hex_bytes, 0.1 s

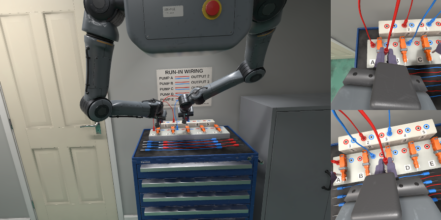R 121 324 1074, 8 70 71, 100 -7 -5, 13. L -48 324 1069, 7 64 77, 97 13 -19, 13. Base. Camera 463, -1 23 97, 100 5 0

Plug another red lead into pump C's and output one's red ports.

8087B58847AD86987CFFF8A07E78E77E9842794FFF800800800
